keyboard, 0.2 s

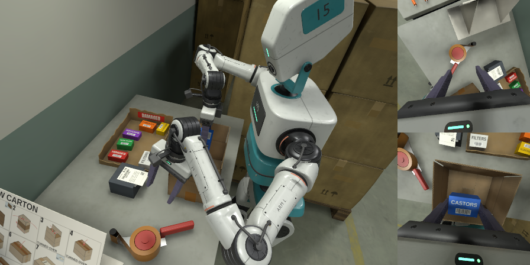R 92 638 763, 0 100 1, 21 -1 98, 84. L -54 633 489, -24 97 1, -82 -21 53, 75. Base. Camera 911, 6 62 78, 99 -10 0

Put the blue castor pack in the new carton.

R> d13 f4 s12 e1 x2
